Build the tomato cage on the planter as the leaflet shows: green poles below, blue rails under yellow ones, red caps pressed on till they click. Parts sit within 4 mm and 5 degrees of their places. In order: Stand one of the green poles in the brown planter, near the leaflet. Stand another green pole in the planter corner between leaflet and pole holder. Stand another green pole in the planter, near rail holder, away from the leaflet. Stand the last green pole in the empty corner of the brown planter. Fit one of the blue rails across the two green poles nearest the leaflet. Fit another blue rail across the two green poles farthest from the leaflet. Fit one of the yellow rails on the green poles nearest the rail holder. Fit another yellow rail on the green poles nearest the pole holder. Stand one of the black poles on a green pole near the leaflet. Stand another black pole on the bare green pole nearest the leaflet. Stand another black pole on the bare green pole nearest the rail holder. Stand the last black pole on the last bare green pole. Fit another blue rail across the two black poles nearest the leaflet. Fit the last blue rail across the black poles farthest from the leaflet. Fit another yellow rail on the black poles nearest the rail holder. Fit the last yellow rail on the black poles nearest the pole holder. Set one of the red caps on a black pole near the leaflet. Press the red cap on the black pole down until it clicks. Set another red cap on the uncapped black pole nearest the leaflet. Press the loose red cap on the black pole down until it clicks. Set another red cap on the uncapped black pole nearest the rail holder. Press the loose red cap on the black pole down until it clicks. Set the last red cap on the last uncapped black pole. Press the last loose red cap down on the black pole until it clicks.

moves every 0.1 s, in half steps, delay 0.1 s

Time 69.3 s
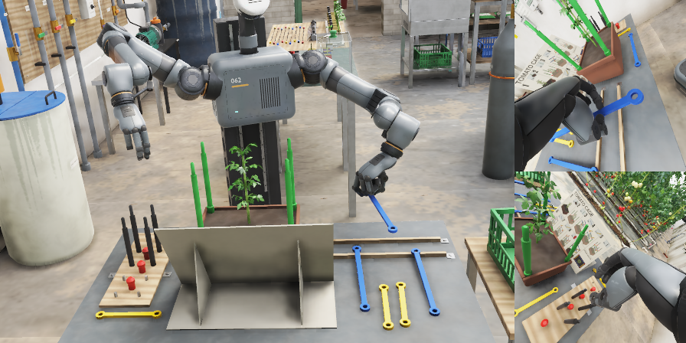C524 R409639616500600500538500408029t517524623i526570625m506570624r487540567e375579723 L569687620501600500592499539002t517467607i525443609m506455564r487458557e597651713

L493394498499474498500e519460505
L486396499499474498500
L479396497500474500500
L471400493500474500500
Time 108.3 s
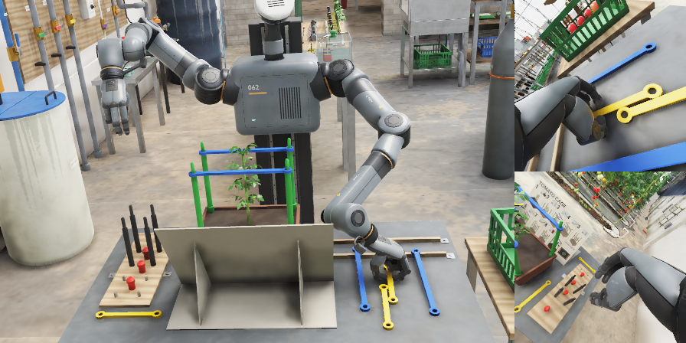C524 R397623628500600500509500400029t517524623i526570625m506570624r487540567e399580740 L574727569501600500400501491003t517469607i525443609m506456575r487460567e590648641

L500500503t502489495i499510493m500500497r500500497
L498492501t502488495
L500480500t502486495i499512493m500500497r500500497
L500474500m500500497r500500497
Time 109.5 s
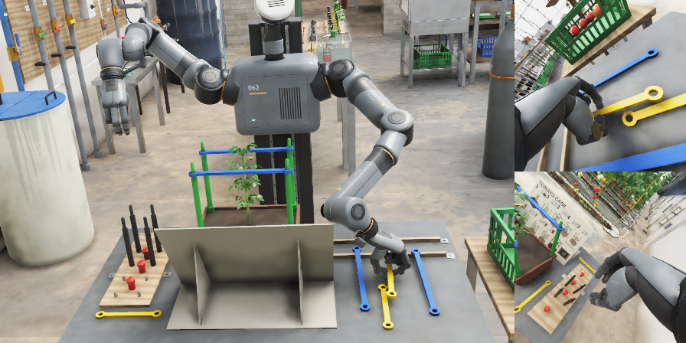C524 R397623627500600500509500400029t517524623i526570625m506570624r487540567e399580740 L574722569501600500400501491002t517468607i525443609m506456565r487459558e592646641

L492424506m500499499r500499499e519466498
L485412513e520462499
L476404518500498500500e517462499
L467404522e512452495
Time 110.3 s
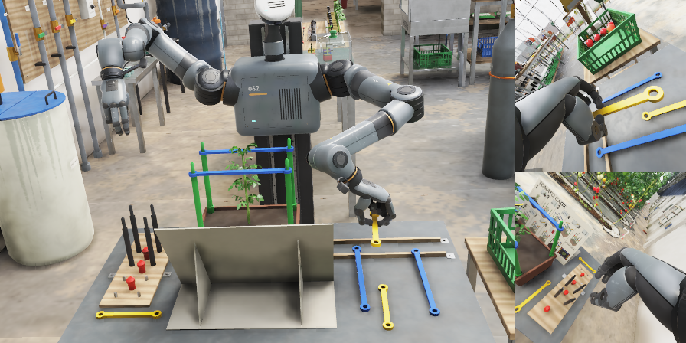C524 R397623627500600500509500400029t517524623i526570625m506570624r487540567e399581740 L564686576501600499401501490002t517468607i525443609m506455563r486458557e598625640

L441420538e475412492
L438428544e471416496
L435428543e462414498
L433430545e456412503
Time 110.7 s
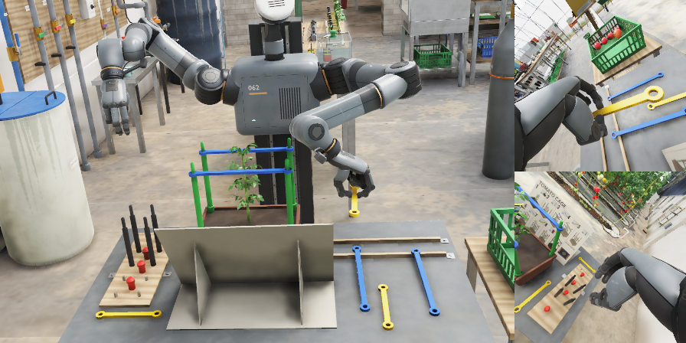C524 R397623627500600500509500400029t517524623i526570625m506570624r487540567e399580740 L551669584501600499401501489002t517468607i525443609m506455563r486458557e594607638

L433430545502498499500e448412506
L433430545e445412512
L433430545e441412520
L433432545e436414529
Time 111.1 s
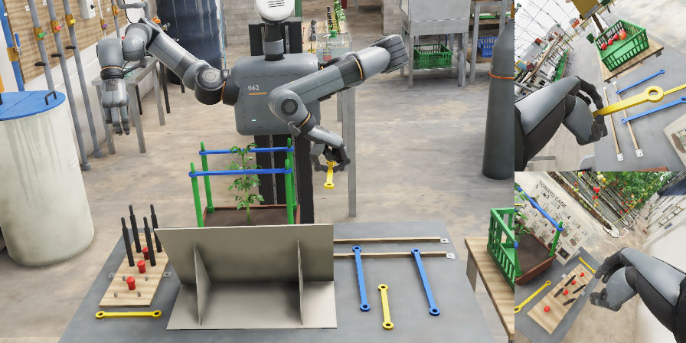C524 R397623627500600500509500400029t517524623i526570625m506570624r487540567e399580740 L537653594502600499401502488002t517468607i525443609m506455563r486458557e584588640

L433434545500498500500e431418536
L432436546e428422541
L433442545e424430547
L441464538e429446543
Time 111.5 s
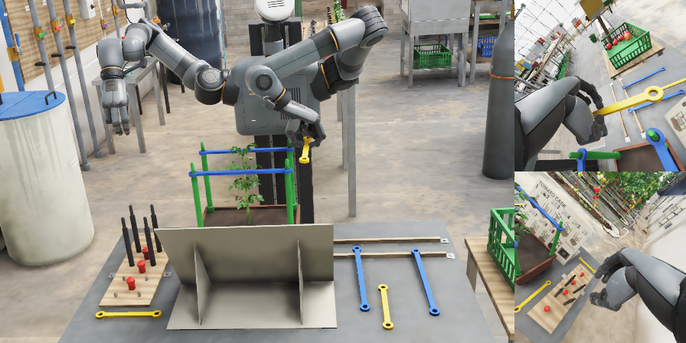C524 R397623627500600500509500400029t517524623i526570625m506570624r487540567e399580740 L522639604502600499401501488002t517468607i525443609m506455563r486458557e569570648

L451488532e438462535
L473514517e455478524
L493530504e469490513
L502524499e484496506
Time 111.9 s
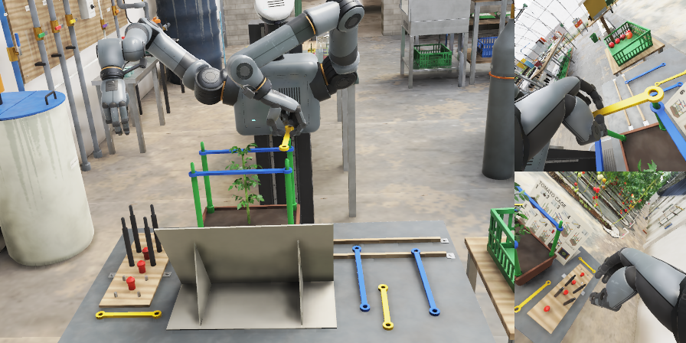C524 R396623627500600500509500400029t517524623i526570625m506570624r487540567e399580740 L511635611502600499401501488002t517468607i525443609m506455563r486458557e556561656

L503508500500500500500
hold
hold
L500500500
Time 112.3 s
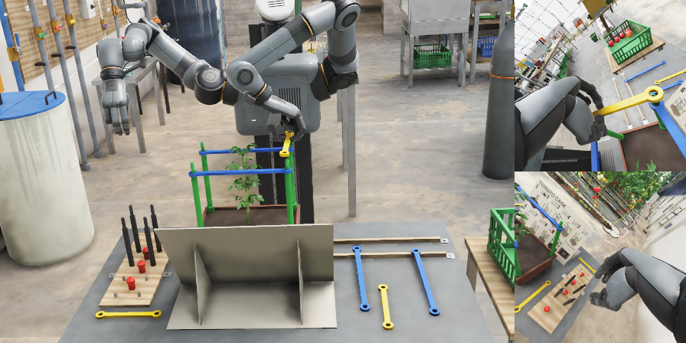C524 R397623627500600500509500400029t517524623i526570625m506570624r487540567e399580740 L512638611502600499401502488002t517468607i525443609m506455563r486458557e554560657

hold
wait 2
L500504500500494497500i499514491
L500510500501488494500e474502500
hold
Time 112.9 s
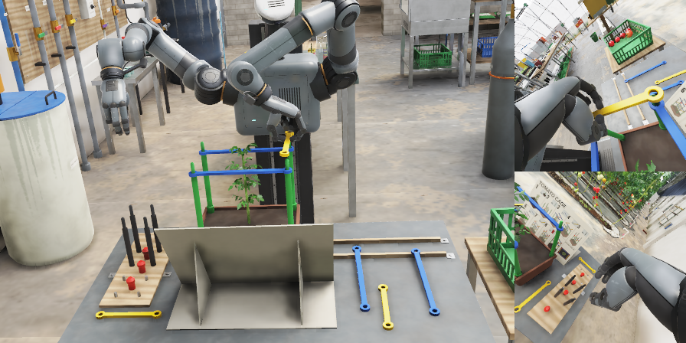C524 R397623627500600500509500400029t517524623i526570625m506570624r487540567e399580740 L512638611502600499401502486002t517468607i525443609m506455563r486458557e553560656

hold
hold
hold
hold
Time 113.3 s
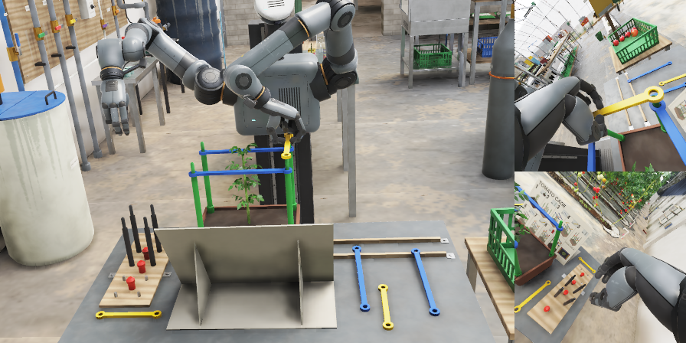C524 R397623627500600500509500400029t517524623i526570625m506570624r487540567e399580740 L511640611504600499402504482002t517468607i525444609m506455563r486458557e551560657

hold
L500502500500498500500e491498505
L500506500e485496507
L500510500e485498507
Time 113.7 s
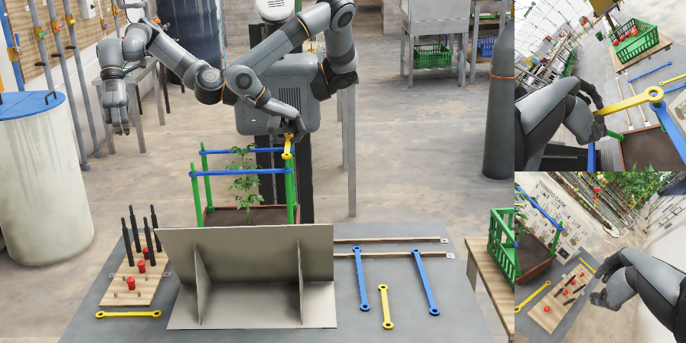C524 R397623627500600500509500400029t517524623i526570625m506570624r487540567e399580740 L512640611504600499402504482002t517468607i525444609m506455563r486458557e550560657

L500512500e487498506
L501512502
L500508500
L500508500
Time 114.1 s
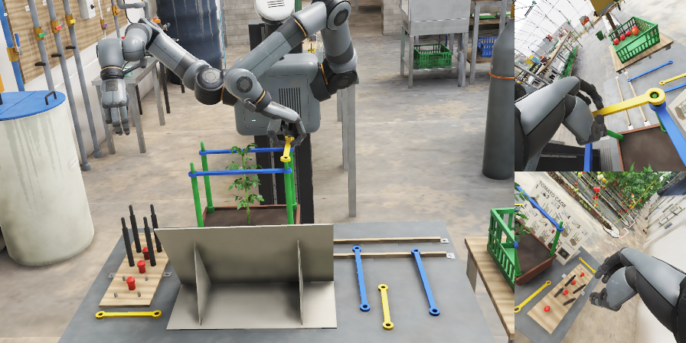C524 R397623627500600500509500400029t517524623i526570625m506570624r487540567e399580740 L511642611504600499402504482002t516467607i525444609m506455563r486458557e548560658

L500506500t504488496
L501504502
hold
hold
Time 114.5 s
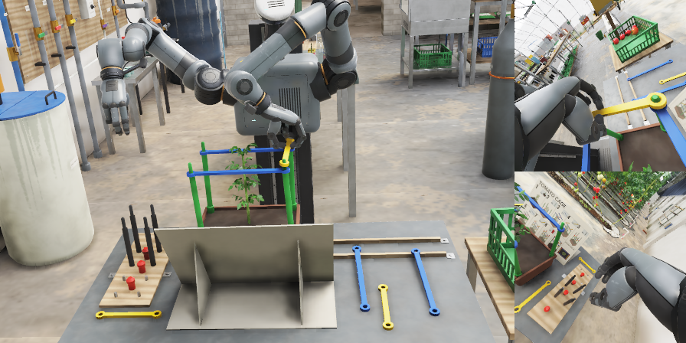C524 R397623627500600500509500400029t517524623i526570625m506570624r487540567e399580740 L511643611504600499402504482001t516467607i525444609m506455563r486458557e548560658

hold
L500508500
L500518500
L500524500
L500522500
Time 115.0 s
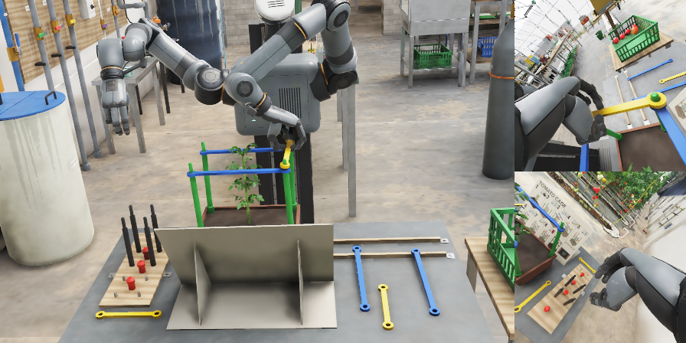C524 R397623627500600500509500400029t517524623i526570625m506570624r487540567e399580740 L512645611504600499402504482001t516467607i525444609m506455563r486458557e547561657

L500512500
L500504500
hold
L500504500502500499500
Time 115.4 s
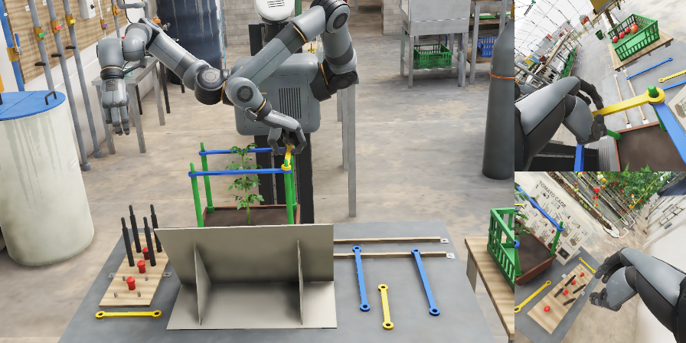C524 R397623627500600500509500400029t517524623i526570625m506570624r487540567e399580740 L511648611504600499402504481002t516467607i525444609m506455563r486458557e547561656

hold
hold
hold
L502502499
Rt499499501i500502500m500499500
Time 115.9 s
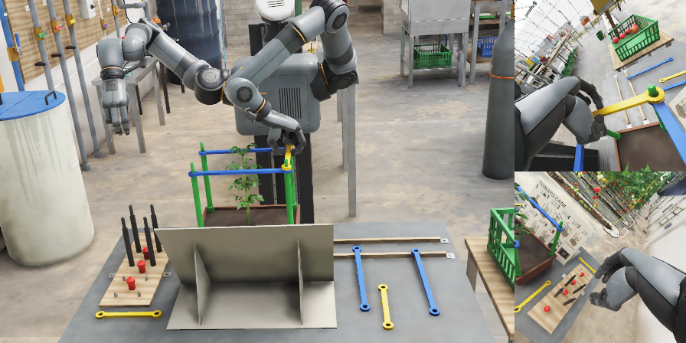C524 R397623627500600500509500400029t517524623i526570625m506570624r487540567e399580740 L511648611505600499402505481002t516467607i525444609m506455563r486458557e546562656

Rt499491502i501511502m500492496
Rt499479502i502523502m500481480
Rt500470499i502527500m500476461
Rt501472497i503524497m500484459
Rm500494476
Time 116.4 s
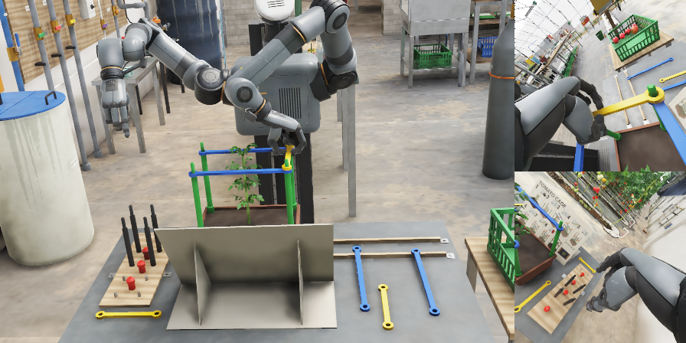C524 R397623627500600500509500400049t516505626i528592627m506550603r487540567e399580740 L512648611505600499402505481002t516467607i525444609m506455563r486458557e546562656

Rm500498491
Rm500500495
hold
hold
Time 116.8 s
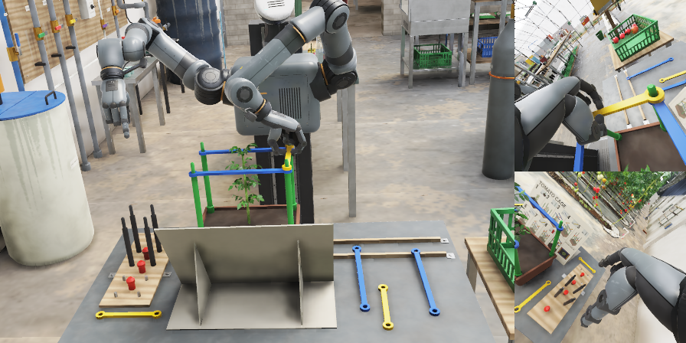C524 R397623627500600500509500400069t517488622i529603625m506543578r487540567e399580740 L512648611505600499402505481002t516467607i525444609m506455563r486458557e546562656

Lt504488496i499514490
hold
hold
hold
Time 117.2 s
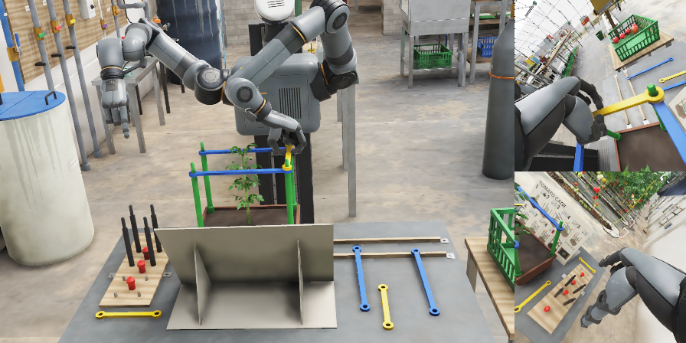C524 R397623627500600500509500400070t517487622i529603624m506544575r487540567e399580740 L512648611505600499402505481002t517468607i525444609m506455563r486458557e546562656

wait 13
Rt500511502i500495501 Lt502493498i499508495
Lt500499500i500501500
Ri500497500 Lt500501500i500499500
Rt500505500i500500499 Lt500501500i500498500
Rt499503500i500502499 Lt500502500i500498500
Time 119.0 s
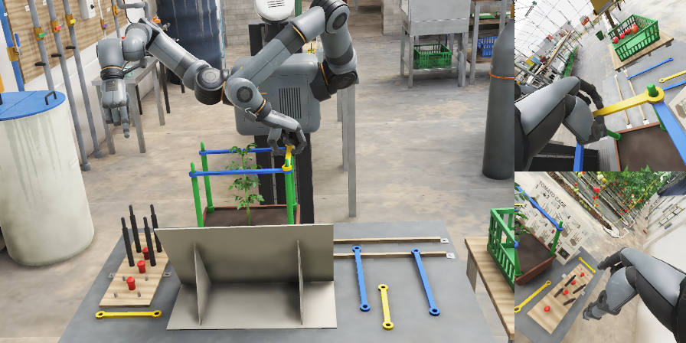C524 R397623627500600500509500400056t517498624i528595627m506544575r487540567e399580740 L512648611505600499402505482003t516469608i525443609m506455563r486458557e546562656

Rt499504500i500503498 Lt500503500i500498500
Rt500504497i501504498 Lt501508500i501490499m500501504r500501503
Rt500504497i500504498 Lt501507501i501491500m500500506r500501505
Rt500505494i500504498 Lt501503500m500500506r500500506
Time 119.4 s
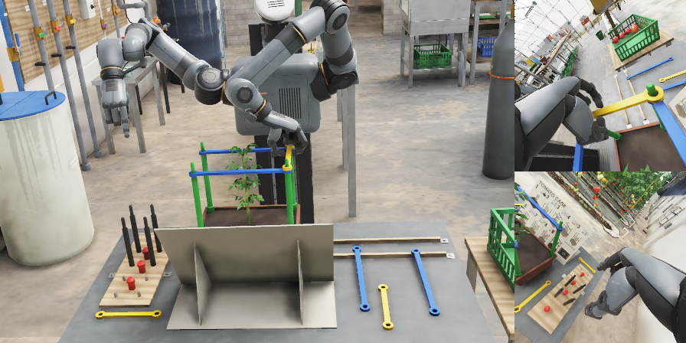C524 R397623627500600500509500400049t517504623i528593627m506544575r487540567e399580740 L512648611505600500402505482012t517474607i525436609m506455566r487458558e546562656

Rt500505493i501509498 Li500498500m500500506r500501506
Rt500504493 Lm500501505r500501505
Rt501504493 Lt500499500m500501504
Rt500505493
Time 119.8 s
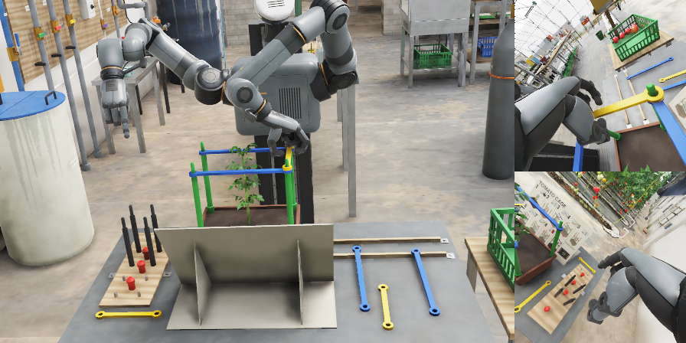C524 R397623627500600500509500400046t517510615i528600626m506544575r487540567e399580740 L512648611505600500402505482015t517475607i526432609m506456573r487459565e546562656

Rt500505494 Lr500500501
Rt500505496 Lm500500501
Rt500505499
Rt500505500
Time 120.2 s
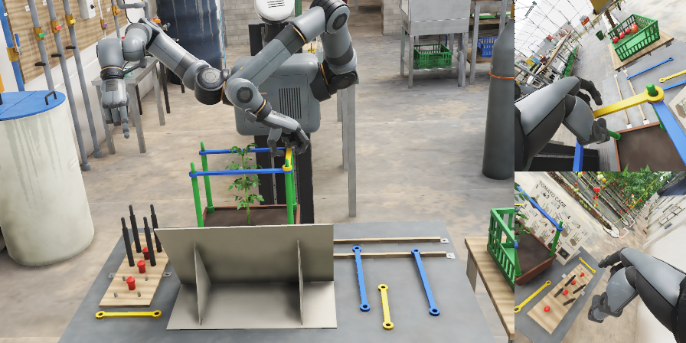C524 R397623627500600500509500400040t517516608i529601625m506544575r487540567e399580740 L512648611505600500402505482014t517475608i526432609m506456575r487459566e546562656

Rt500505500
Rt500505500
Rt500504500
Rt500503500
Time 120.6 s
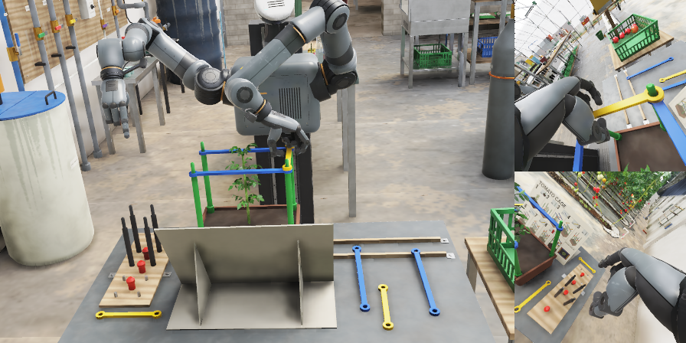C524 R397623627500600500509500400035t517522608i529601625m506544575r487540567e399580740 L512648611505600500402505482014t517475608i526432609m506456575r487459567e546562656

Rt500502500
hold
Rt500501500
hold
Rt500497500i500501500
Rt500501499i499493502m500500499r500500499
Rt500498500i500499500m500499500r500501500
Rt500502500i500497500r500500501
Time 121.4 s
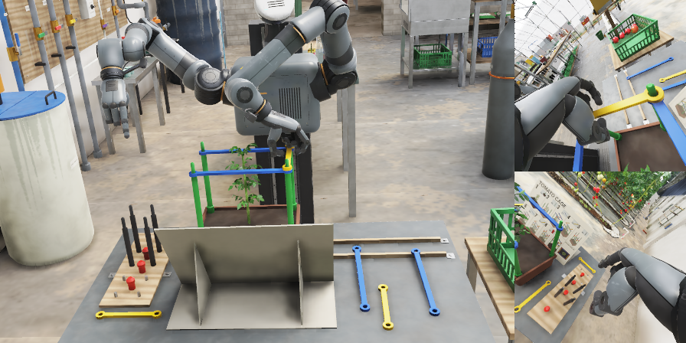C524 R397623627500600500509500400031t518523608i528598626m506544575r487540566e399580740 L512648611505600500402505482014t517475608i526432609m506456575r487459567e546562656

Ri500500499r500500501
Ri500501499
Rt500501500i501503498m500501500
Ri501504498
Rt500498499
Rt501505497i500492501m500500498r500500498
